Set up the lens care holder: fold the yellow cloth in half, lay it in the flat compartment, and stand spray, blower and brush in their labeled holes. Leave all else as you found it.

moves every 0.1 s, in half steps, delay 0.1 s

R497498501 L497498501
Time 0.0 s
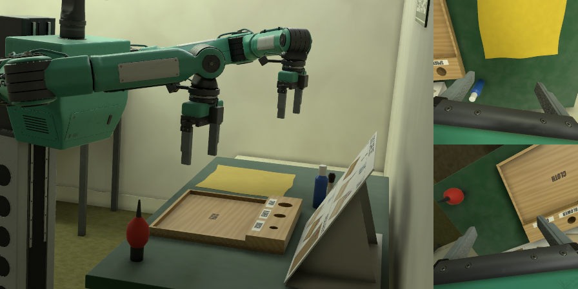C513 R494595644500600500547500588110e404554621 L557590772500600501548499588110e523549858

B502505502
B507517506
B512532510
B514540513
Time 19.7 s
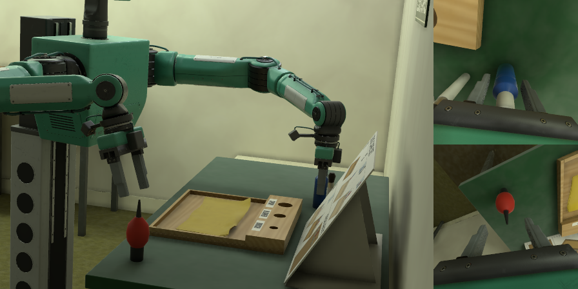C513 R461609617531594485545499589068e352568634 L580636734500600500524500597056e541565818

hold
hold
L499496502
L497486501
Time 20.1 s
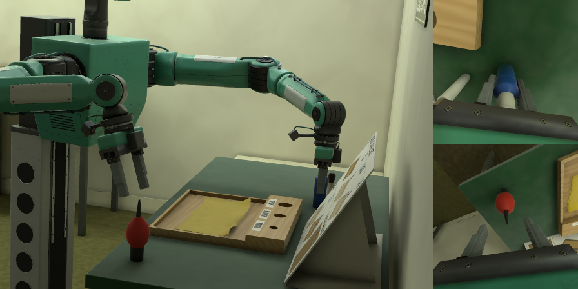C513 R461609617531594485545499589068e352568634 L580636734500600500525500597036e541565818

L496472500
L484450491
L474434478
L458430461
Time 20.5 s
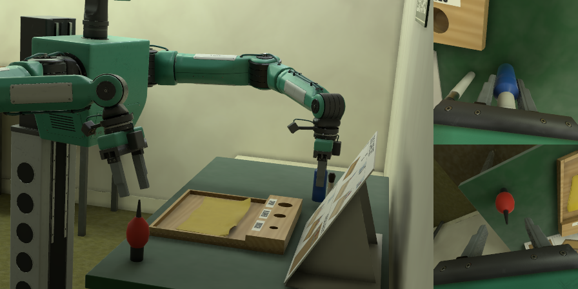C513 R462609617531594485545499589068e352568634 L577627731500600500525500597036e540561817

L448436451e486468460
L443456439e482476448
L439476430e478488434
L435498430499500502500e477500436
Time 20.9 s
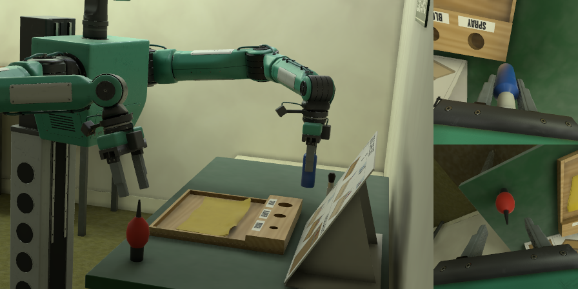C513 R461609617531594485545499589068e352568634 L565617718500600501525499597036e537555807

L434512434
L442524448
L454530464
L473528482
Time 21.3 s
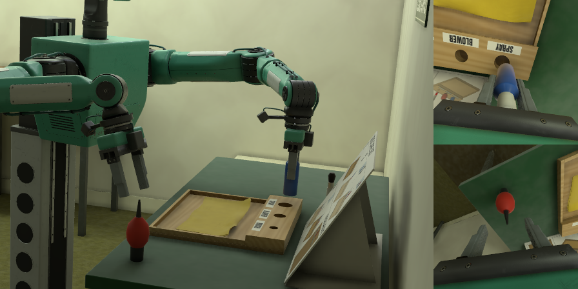C513 R461609617531594485545499589068e352568634 L553622706500600500525500597036e533558798

L489518496
L498508503
hold
hold
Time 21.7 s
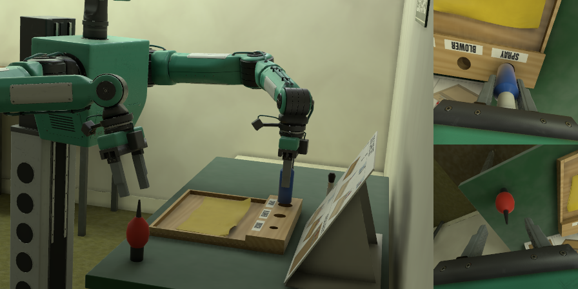C513 R462609617531594485545499589068e352568634 L552625705500600500525500597036e533560797

L499498502
hold
L501500505
L503502506
L503506506
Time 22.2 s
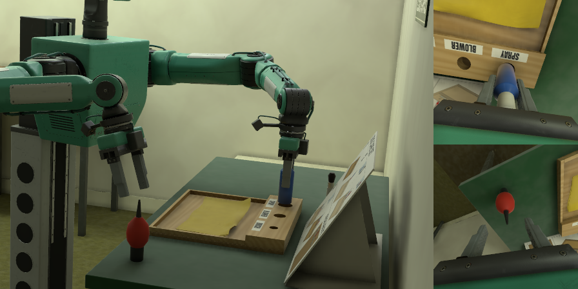C513 R461609617531594485545499589068e352568634 L552626705500600500525500597036e533560797

L501508503
L499508502
L499506502
L498508503
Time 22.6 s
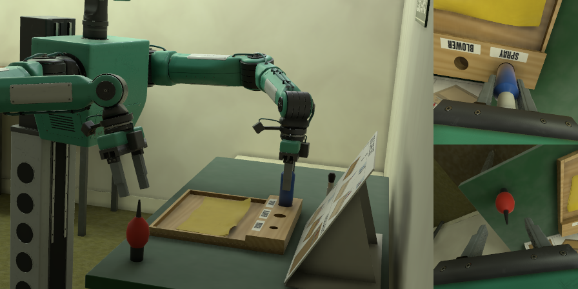C513 R461609617531594485545499589068e352568634 L552628705500600500525500597036e533561797

L498508503
L500508504
L501508503
L499508502
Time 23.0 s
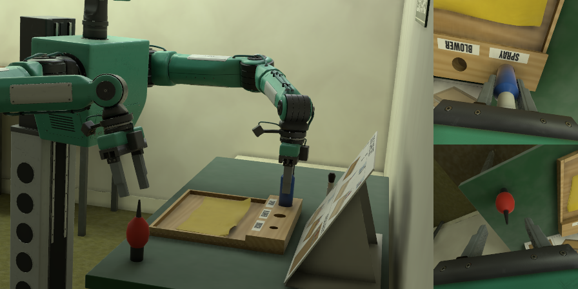C513 R461609617531594485545499589068e352568634 L552630706500600500525500597036e533562797

L496508502
L498508503
L500508504e497502494
L501508503
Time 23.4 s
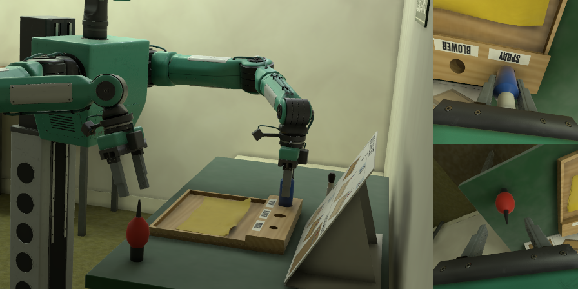C513 R461609617531594485545499589068e352568634 L552632705500600500525500597036e533564797

L499508502
L498508503
L498498503
hold
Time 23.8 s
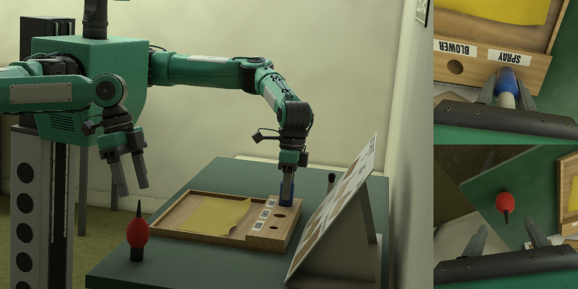C513 R461609617531594485545499589068e352568634 L552634705500600500525500597036e533564796

hold
hold
hold
hold
R502514501 L501498503500500500518
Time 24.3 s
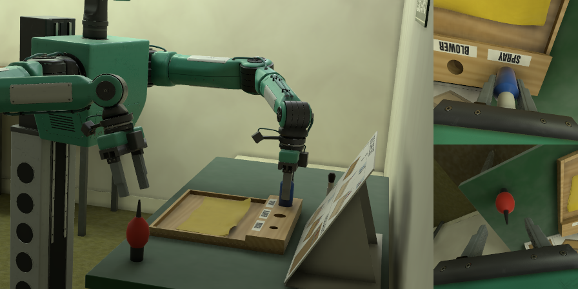C513 R461609617531594485545499589068e352568634 L552634705500600500525500597036e533564796

R506536501 L498496503
R512566500 L487492506
R514586496 L476484509
R511584497497500501500 L456474516
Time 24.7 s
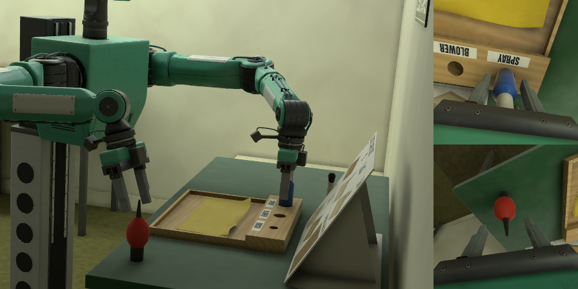C513 R464622616531594485545499589068e354569633 L550632706500600500525500597054e534563798

R507568500 L438464527500500500506
R503542502 L436460546e514466543
R499522502500498500474 L440458563e516462556
L444460576
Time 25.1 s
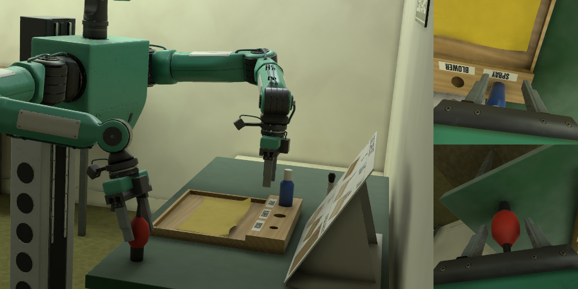C513 R465633616530594485544500590054e356570632 L537624715500600500525500597060e537556808

R501498503 L447462583
R501486503 L449464584
R505474507 L449464584e508472570
R519464518 L450462582e505470568
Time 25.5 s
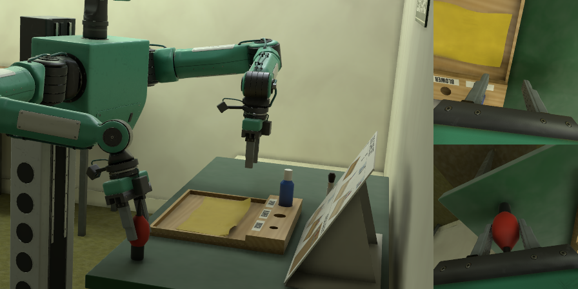C513 R466631616530594485544500590045e356570632 L526617732500600499525500597060e540549824

R536460533500498500500 L455466578e502474561
R559464550500496500500 L468476560e501484547
R574474564500494500500 L480484539e500492528
R583480569500494500500 L489492519e499496509
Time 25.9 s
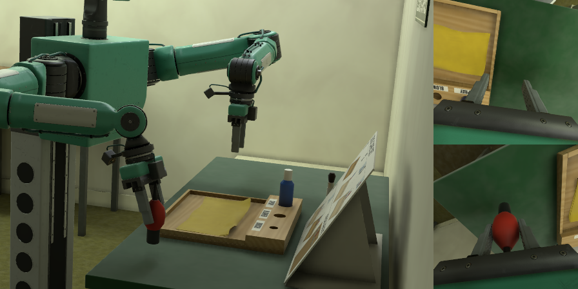C513 R475625624531594486542500591045e363570630 L519612744500600499525500597060e540545834

R583482569498494499500e591492486 L496496507500500500500e500502500
R581484568498492499500
R581484568500492500500
R583486569501494498500
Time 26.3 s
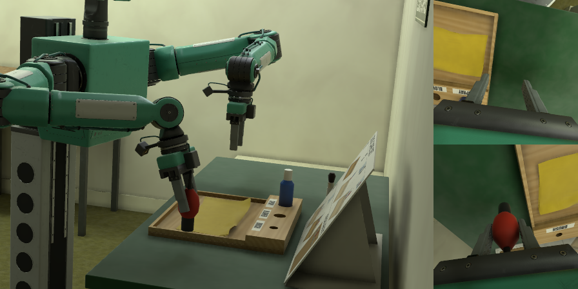C513 R495621640531594487537501593045e387568627 L519611745500600500525500597060e540545835

R585486568501494498500
R584486567500494500500
R584486567500494500500e604494516
R583488569500494500500e601490522 Le500498500
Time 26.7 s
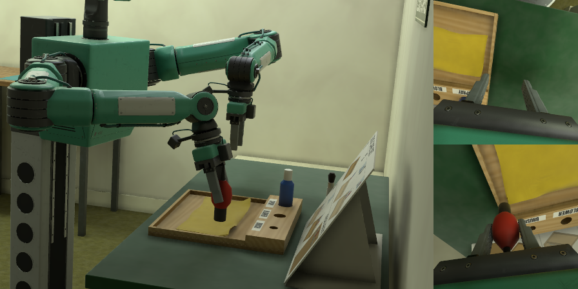C513 R514619654532594489533500594045e408568629 L519611745500600500525500597060e540545835

R583492569498492499500
R580494570499492497500
R580494570501494498500
R579498571500494500500
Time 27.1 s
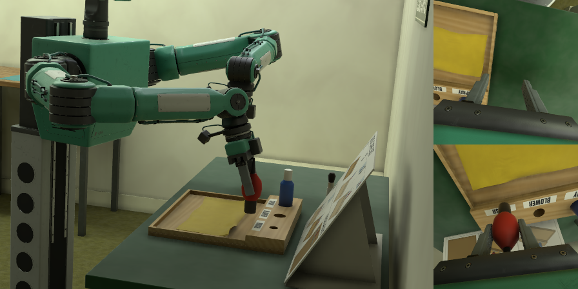C513 R532618668532594491528500596045e429567636 L519611745500600500525500597060e540544835

R578500569498494499500
R564508558499494497500
R545514542
R524516523
